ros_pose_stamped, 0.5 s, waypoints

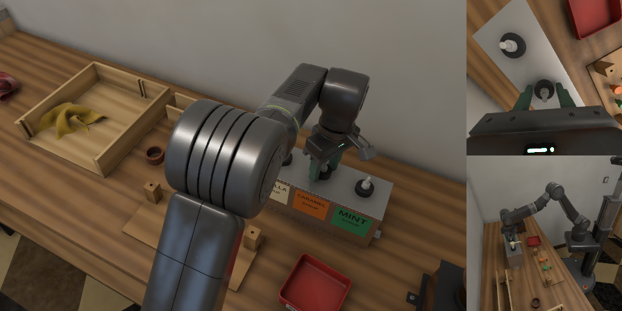R 675 165 155, 0 0 -100, -99 15 0, 48. Camera 184 -73 805, 44 48 -76, 73 -68 -1
pose: {position: {x: 0.6754, y: 0.1653, z: 0.1553}, orientation: {x: 0.650, y: -0.760, z: -0.001, w: 0.002}}
gripper: {position: 0.0483}

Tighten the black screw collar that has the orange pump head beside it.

pose: {position: {x: 0.6754, y: 0.1653, z: 0.1558}, orientation: {x: 0.953, y: -0.304, z: -0.001, w: 0.001}}
